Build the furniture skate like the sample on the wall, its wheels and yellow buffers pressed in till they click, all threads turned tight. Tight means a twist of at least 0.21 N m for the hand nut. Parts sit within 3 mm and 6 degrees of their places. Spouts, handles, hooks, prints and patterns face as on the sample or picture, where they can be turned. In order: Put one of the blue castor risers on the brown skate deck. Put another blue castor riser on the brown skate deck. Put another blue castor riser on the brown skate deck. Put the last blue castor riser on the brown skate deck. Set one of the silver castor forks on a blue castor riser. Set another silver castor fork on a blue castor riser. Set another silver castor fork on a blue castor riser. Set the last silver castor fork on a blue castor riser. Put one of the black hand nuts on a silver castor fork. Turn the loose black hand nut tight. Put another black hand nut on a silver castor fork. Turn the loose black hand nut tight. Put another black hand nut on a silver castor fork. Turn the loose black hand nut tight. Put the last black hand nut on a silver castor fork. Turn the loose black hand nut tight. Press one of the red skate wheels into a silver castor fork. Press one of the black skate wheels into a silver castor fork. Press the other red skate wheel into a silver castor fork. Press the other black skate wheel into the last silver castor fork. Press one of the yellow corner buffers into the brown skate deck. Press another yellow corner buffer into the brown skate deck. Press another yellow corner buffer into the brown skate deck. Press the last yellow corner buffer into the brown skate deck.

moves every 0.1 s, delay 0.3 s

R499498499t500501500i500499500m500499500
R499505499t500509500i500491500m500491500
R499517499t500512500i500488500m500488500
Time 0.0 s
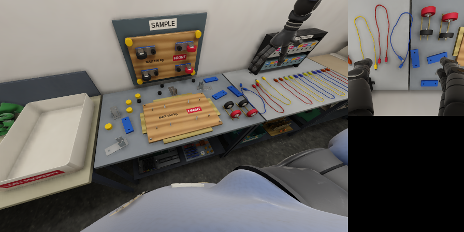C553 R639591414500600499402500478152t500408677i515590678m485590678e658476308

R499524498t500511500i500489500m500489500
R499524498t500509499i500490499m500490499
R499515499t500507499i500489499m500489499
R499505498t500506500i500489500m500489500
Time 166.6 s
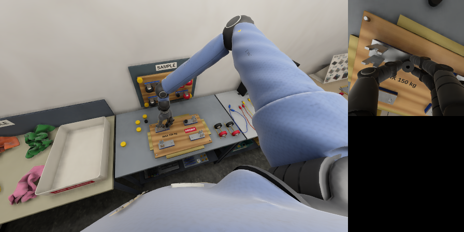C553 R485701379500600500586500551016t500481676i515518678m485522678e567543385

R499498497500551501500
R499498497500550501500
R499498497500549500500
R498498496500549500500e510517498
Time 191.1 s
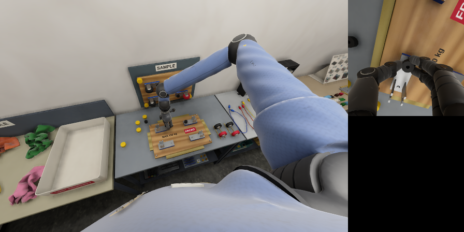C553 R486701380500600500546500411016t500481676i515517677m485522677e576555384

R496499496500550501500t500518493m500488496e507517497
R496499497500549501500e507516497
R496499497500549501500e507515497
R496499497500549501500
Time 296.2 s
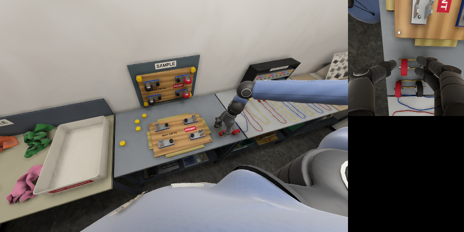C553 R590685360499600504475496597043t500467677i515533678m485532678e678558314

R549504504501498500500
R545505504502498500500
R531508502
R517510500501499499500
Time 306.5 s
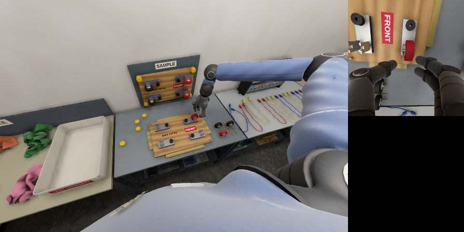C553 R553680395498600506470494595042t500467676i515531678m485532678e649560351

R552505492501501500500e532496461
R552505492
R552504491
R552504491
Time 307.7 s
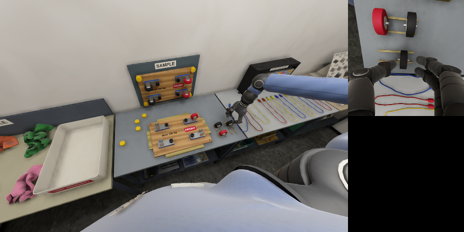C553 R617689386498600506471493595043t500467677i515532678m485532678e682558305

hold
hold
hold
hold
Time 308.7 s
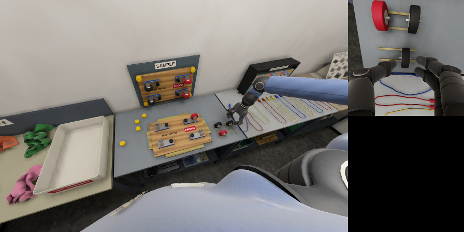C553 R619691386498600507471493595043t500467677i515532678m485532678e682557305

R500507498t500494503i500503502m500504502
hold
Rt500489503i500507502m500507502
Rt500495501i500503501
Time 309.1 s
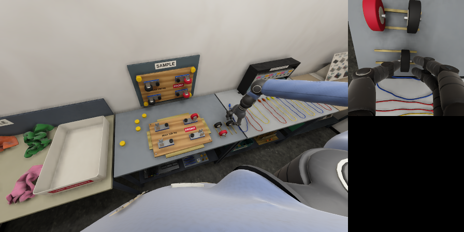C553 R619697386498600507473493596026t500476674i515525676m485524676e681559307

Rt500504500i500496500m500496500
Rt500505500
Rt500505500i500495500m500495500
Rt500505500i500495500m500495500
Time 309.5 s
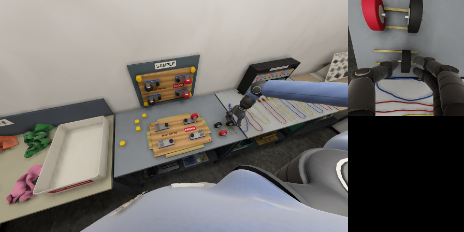C553 R619698386498600507473492596036t500470676i515528678m485528678e681559307

R499498499t500505500i500495500m500495500
Rt500505500i500495500m500495500
Rt500505500i500495500m500495500
Rt500507497i500495498m500495498
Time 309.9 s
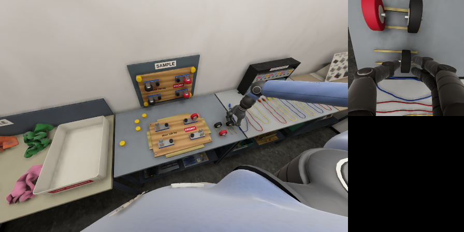C553 R619698386498600507473492596025t500476676i515523678m485523678e681559307

Rt500522490i500483493m500483493
Rt500535480i500472487m500472487
Rt500539477i500469485m500469485
Ri500468485m500468485
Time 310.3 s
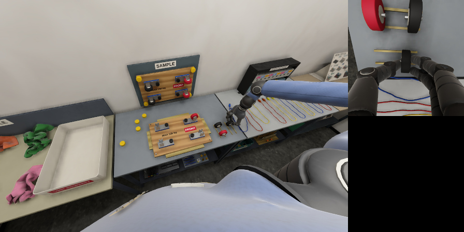C553 R619698386498600507473492596018t500479677i515520679m485519678e681559307

R499497499
R498491499
R497483498500499499500
R494474497500496499500
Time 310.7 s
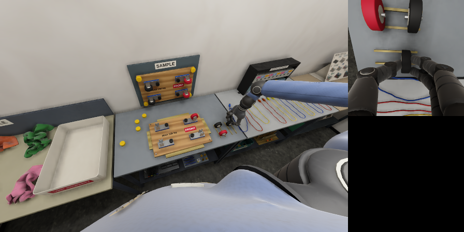C553 R619698386498600507473492596015t500481675i515519678m485519678e681559307

R489466495500493500500
R479463491499488499500
R468463488499482498500
R458470486499476498500
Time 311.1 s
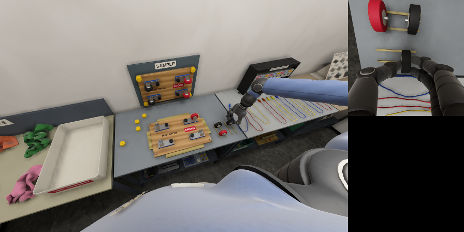C553 R618692386498600508470492595015t500481675i515519678m485519678e682558305

R452479484498472498500e489497523
R450487482498470497500e485496530
R449491482498470497500
R448494481498470498500
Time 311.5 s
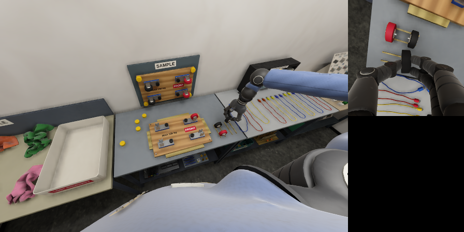C553 R605677381498600507447493584015t500481675i515519678m485519678e681556307

R447495481498469499500
R448496481499469499500
R448496481499469499500e472500537
R448496481498470499500e465491542
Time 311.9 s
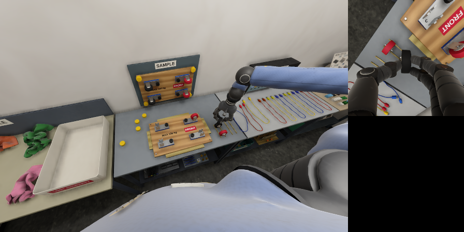C553 R584673374500600504415498552015t500481675i515519678m485519678e674555322

R447495481498470499500e460481545
R448495481498469499500e457481544
R449495481498469500500e457489539
R449495481498470500500e455497536
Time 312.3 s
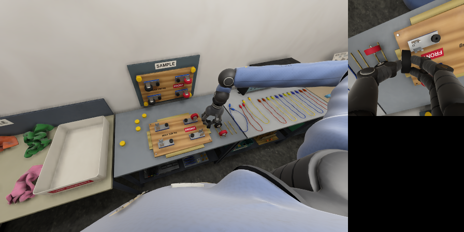C553 R561672366500600502400500508015t500481675i515519678m485519678e660554340

R449495481498470500500e454499534
R448495481498470500500e450500533
R448495481499470500500e448498531
R448496480498469501500e446500527
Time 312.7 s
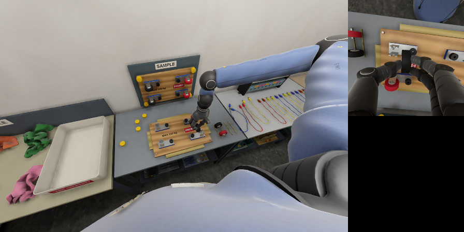C553 R540671358501600500407501462015t500481675i515519678m485519678e639548359

R448496481498469501500e446500524
R448496481498470501500
R448496481498469501500
R449499481498468501500t500537479i500468484m500468484
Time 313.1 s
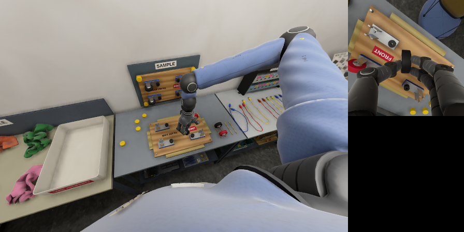C553 R518669350501600498434499424015t500481675i515519678m485519678e614547374

R451501481498468501500e445499513
R456506483498468502500e445485509
R463510486498470502500e454488506
R476512491499477501500
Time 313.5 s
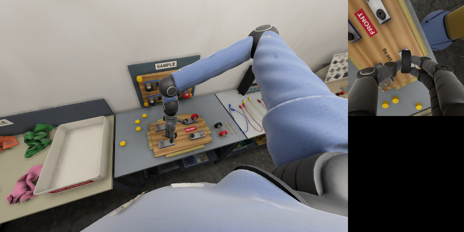C553 R496669342502600496477496403015t500481675i515519678m485518678e588549383

R489514495499484501500
R497509498500492501500
R500502499500498501500
R499498499
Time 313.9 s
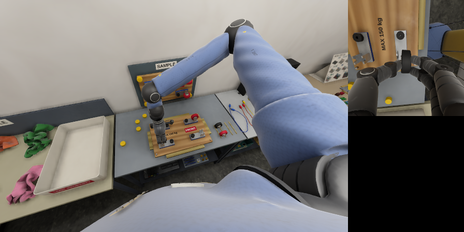C553 R481674336503600494520493402015t500481675i515519678m485518678e566546386

hold
hold
hold
R499499502
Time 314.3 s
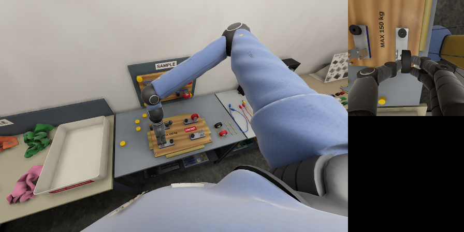C553 R480677336502600493527493404015t500481675i515519678m485518678e565548386

R498500505
R498500506499499500500
R498500504
R499500501
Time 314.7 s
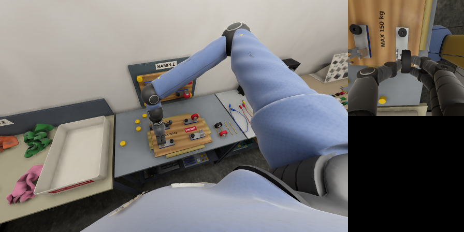C553 R480676337502600493527493404015t500481675i515519678m485518678e566548386

R499501499
R499506499
R499511499
R500514499
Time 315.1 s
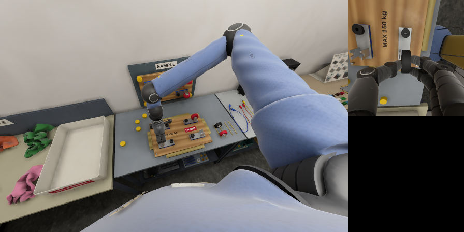C553 R479677339502600492528492404015t500481675i515519678m485518678e566548386

R500515499
R499513499
R499511498e499506500
R500508498e500503500
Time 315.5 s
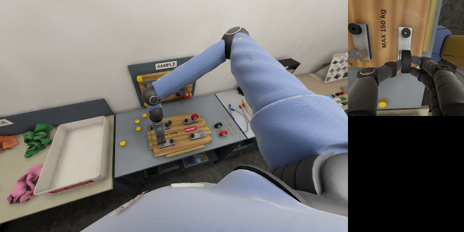C553 R479682339502600492528492404015t500481675i515519678m485518678e566552386

R499506499e503506500
R499505499
R500506499
R500509499
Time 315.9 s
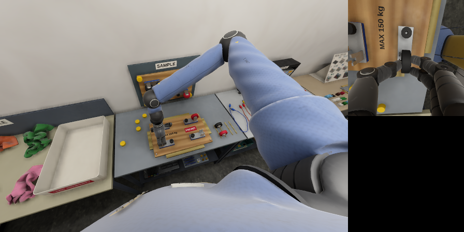C553 R479687339502600492528492404015t500481675i515519678m485518678e565554386

R499511499
R499514499
R500516499t500537478i500469485m500469485
R500516499
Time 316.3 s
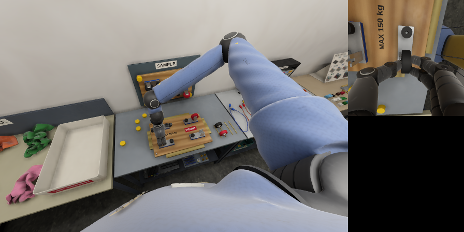C553 R479688339502600492528492404014t500481675i515519677m485518677e565556386

R500515498
R500510498
R500504498
R500500498
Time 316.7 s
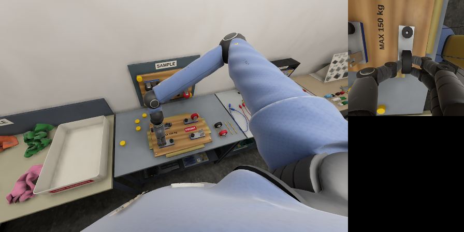C552 R479688340502600492528492404014t500483674i515520676m485520676e565556387

R500496497
R500496497501500500500
hold
hold
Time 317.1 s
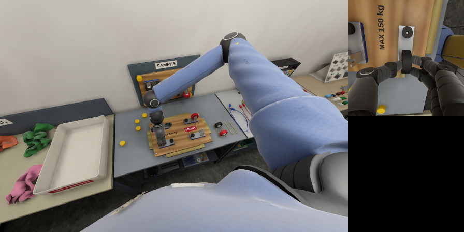C553 R479687339502600492527492404015t500482674i515520677m485519677e566556386

R499498498t500520491i500484494m500484494
Rt500501500i500500501m500500501
Rt500499500i500501500m500501500
R499498498t500498500i500503500m500503500
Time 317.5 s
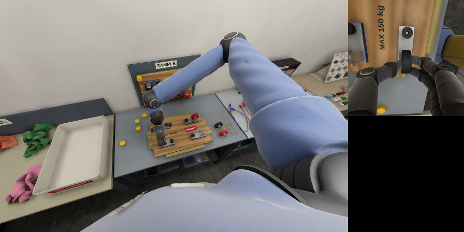C553 R479687339502600493527492404015t500482675i515519677m485519677e566555386

R499496498t500498499i500504499m500504499
R501493499t500492500i500508500m500508500
R512486501t500489500i500509500m500509500e516487499
R524481504t500490501i500508501m500508501
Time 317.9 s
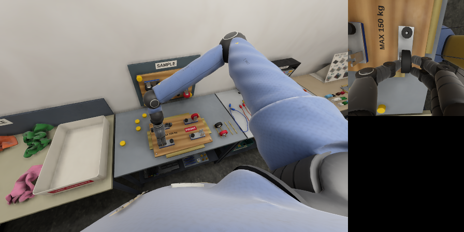C553 R479687339502600493527492404020t500478676i515521677m485521677e565555386

R538483507
R548490508t500498501
R552495509e559491488
R552498510
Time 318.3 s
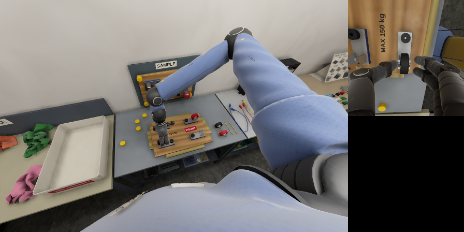C553 R485682340502600493527493404039t500468676i515530677m485529677e572551386

R551500509
R551501508
R551500509e558496475
R552500509e558495472
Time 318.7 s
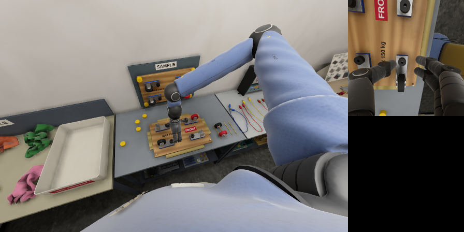C553 R506681344501600493528493404043t500466676i515532678m485531678e596548380

R552500509e557498469
R551499510e554498467
R552502509e551499465
R552501509
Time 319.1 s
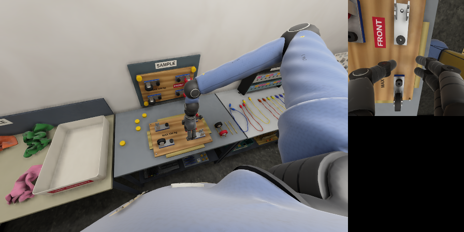C553 R529679348501600493528493404043t500466676i515532678m485531678e622545370

R552500509501500499500
R552501509
R551500509
R551501509
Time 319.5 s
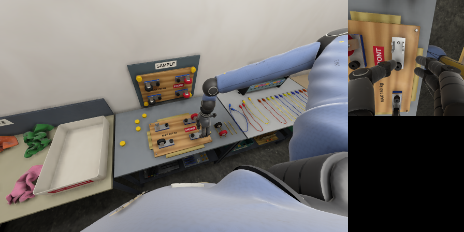C553 R551681353501600493528493404043t500466676i515532678m485531678e645544354

R551503509e537513455
R551505509e533513457
R548509508e526508463
R542514508e518504472
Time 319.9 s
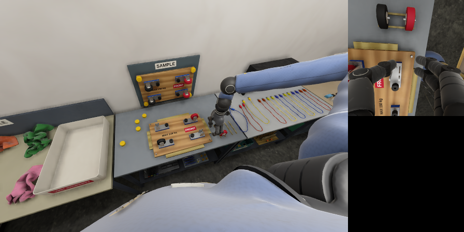C553 R574682358501600493528493404043t500466676i515532678m485531678e664546336

R527517505501499499500e510506484
R513515502e505509492
R504508500e501508497
hold
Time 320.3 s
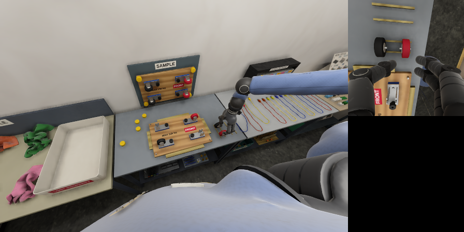C553 R595686362501600493528493404043t500466676i515532678m485531678e675550320

R499499499
hold
R499500499t500504500i500497500m500497500
R499505499500501500500t500509498i500493499m500493499
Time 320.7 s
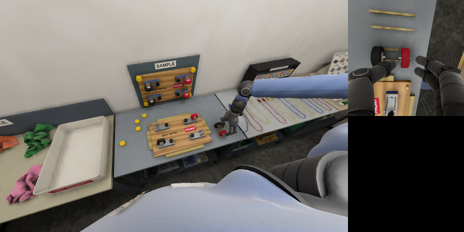C553 R599691363502600493529493404043t500466676i515532678m485531678e676552318

R499512499t500503500i500497500m500497500
R499515499500501500500t500511497i500491498m500491498
R499513499t500498501i500501500m500501500
R499506498m500502501
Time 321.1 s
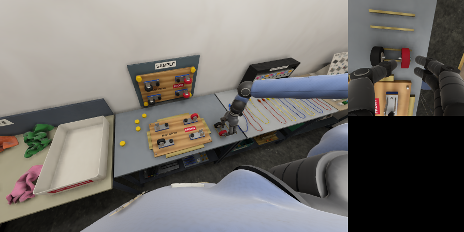C553 R598692363502600494528493404037t500470676i515529678m485529678e676553319

Ri500504501
R499498499
hold
Rt500504500i500497500m500495500
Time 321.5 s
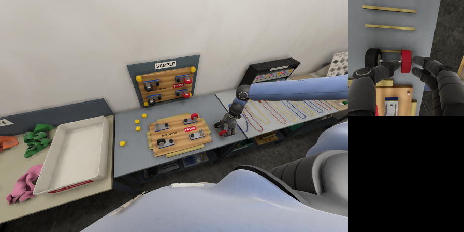C553 R599698363502600493527493404031t500473676i515526677m485526677e674555320

Ri500496500
Rt500505500i500496500m500494500
Rt500505500i500496500m500494500
Rt500504500i500496500m500494500
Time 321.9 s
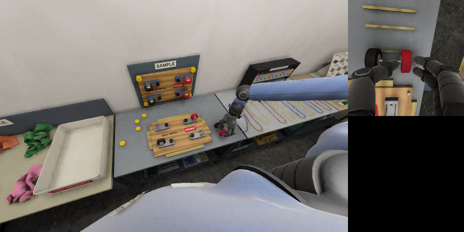C553 R598698363502600493527493404034t500471676i515528678m485527678e674555320

Rt500505500i500496500m500494499
Rt500505500i500496500m500498499
Rt500499500i500496500
Rt500507497i500495498m500493498
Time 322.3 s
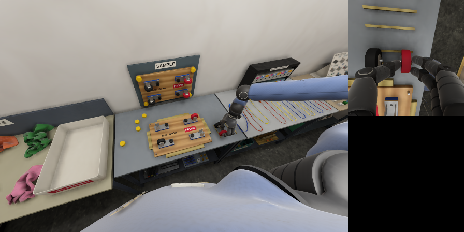C553 R598698363502600493527493404022t500477676i515523678m485520678e674555320

Rt500523489i500483493m500480492
Rt500537479i500473487m500470486
Rt500540477i500471486m500468485
hold
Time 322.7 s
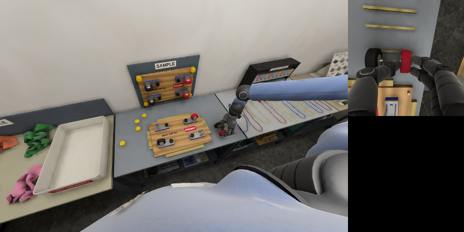C553 R598698363502600493527493404019t500478677i515520678m485519678e674555320

Rt500538478
Rm500468484
R499492499i500471486
R498485499
R494476498
